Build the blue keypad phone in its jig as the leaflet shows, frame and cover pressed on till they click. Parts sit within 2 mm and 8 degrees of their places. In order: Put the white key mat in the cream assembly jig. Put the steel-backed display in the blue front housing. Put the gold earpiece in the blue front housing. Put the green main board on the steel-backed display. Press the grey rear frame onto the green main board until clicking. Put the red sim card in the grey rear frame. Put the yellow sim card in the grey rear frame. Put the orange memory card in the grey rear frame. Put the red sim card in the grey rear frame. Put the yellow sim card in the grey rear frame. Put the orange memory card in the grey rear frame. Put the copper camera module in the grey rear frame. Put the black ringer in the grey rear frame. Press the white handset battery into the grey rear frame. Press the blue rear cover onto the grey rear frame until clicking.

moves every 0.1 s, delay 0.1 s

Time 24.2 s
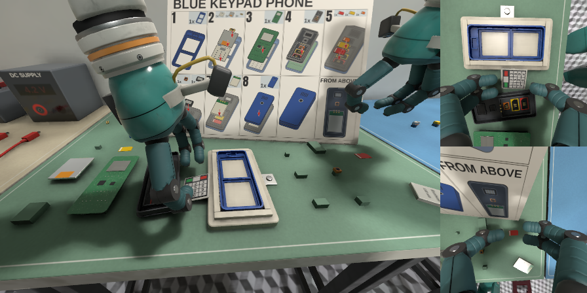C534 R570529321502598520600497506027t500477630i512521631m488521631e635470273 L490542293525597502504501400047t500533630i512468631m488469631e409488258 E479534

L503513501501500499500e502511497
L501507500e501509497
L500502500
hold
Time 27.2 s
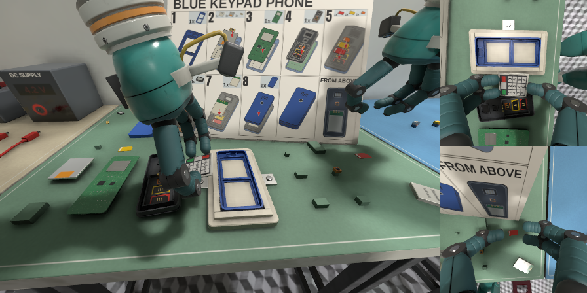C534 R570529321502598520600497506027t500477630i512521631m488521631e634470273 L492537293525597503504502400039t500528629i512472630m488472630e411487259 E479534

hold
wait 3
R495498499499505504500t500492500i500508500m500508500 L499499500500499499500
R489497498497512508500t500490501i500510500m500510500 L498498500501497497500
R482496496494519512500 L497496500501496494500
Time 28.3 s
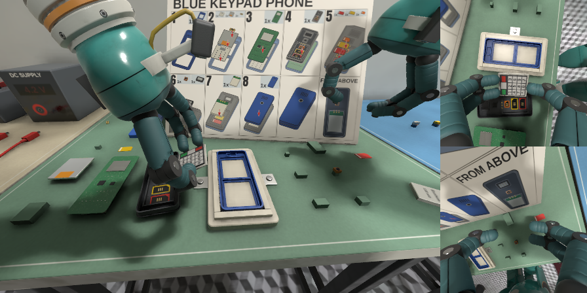C534 R559526319484598511592519467046t500468630i512531631m488531631e633477275 L491535293537592508513503401039t500528629i512472630m488472630e404490254 E479534

R468492493482532517500 L493492501502492486500
R469493493480532516500 L493492501501492486500
R469494493478531515500 L493492501501493485500
R468495493476529514500 L493492502500493485500
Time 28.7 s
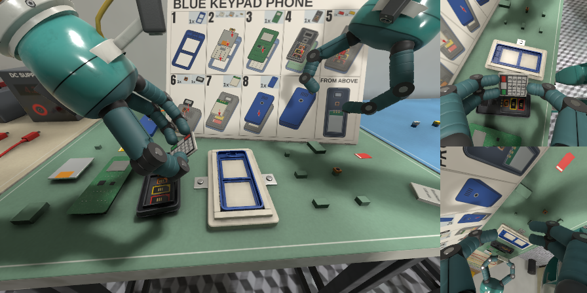C534 R542522315458591498553522418046t500468630i512531631m488531631e630485278 L488530294557581517527501404039t500528629i512472630m488472630e395495243 E479534

R468495494475528513500 L493492502500493485500
R468495493473528512500 L493493501500493485500
R468496493472527511500e488524503 L493493501500494485500
R468497493470525511500e487525502 L492493502499494485500
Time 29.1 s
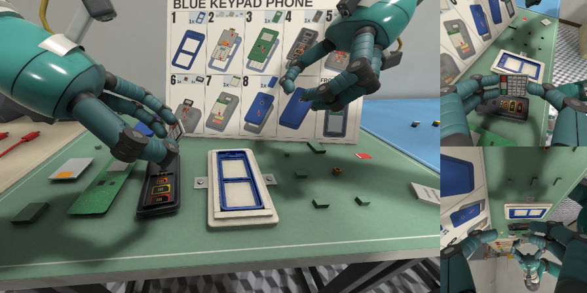C534 R529520312441580488516497401046t500468630i512531631m488531631e625493281 L485527295570568523536495407039t500528629i512472630m488472630e390501232 E479534

R467498493468523510500e487523502 L492494502499495485500
R468497493467521509500e486521502 L492494502499495485500
R468498493466520508500e485522501 L491494502499495484500
R467499493465518507500 L491494502499496484500
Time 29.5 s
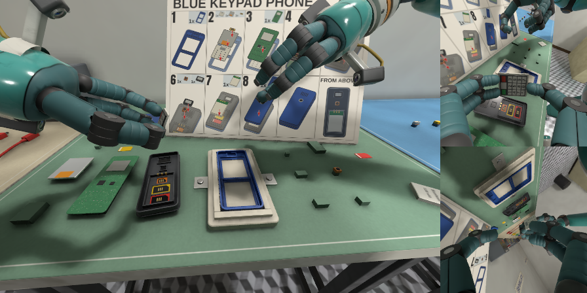C534 R513518308422559477483446418046t500468630i512531631m488531631e619503282 L482523296582549530542484411039t500528629i512472630m488472630e388507222 E479534

R467499493464516507500 L492494501498496484500
R467500493463514507500 L492495502498496484500
R467501493462512506500 L491495502498497484500
R467501492461509505500 L491495503498498484500
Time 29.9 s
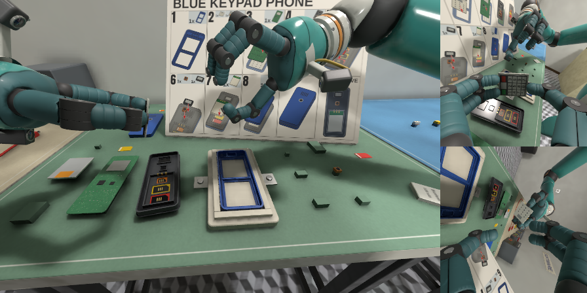C534 R500517305412538471476413458046t500468630i512531631m488531631e611513282 L478520296589531533542473413039t500528629i512472630m488472630e389515213 E479534

R467501493462507505500e475524496 L491496502498498485500
R469501494464505504500e474524494 L491496502498498485500
R473501494468503503500 L492497502498499486500
R479501495475502502500 L494498502499499490500
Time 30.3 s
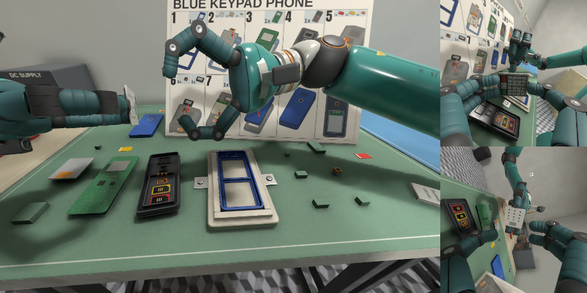C534 R483517301407511466481404522046t500468630i512531631m488531631e600524281 L474518297593508536536460416039t500528629i512472630m488472630e395524207 E479534

R485501496483501502500 L497498501499499493500
R493500498491500501500 L498499500
L500500500500500499500
hold
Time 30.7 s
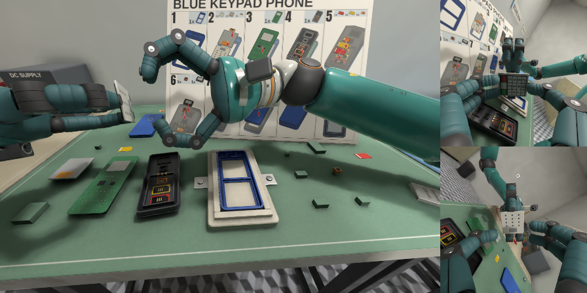C534 R478517300406502466483411543046t500468630i512531631m488531631e594528279 L472517298593500537533456417039t500528629i512472630m488472630e398528205 E479534

R500500500
hold
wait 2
R494500498
R489500495
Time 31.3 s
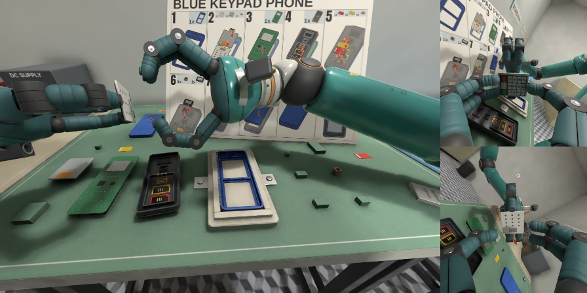C534 R478517300406502466483411543046t500468630i512531631m488531631e594528280 L473517298593500537533456417039t500528629i512472630m488472630e398528205 E479534

R487500493
R488500493500501499500
R492500496
hold
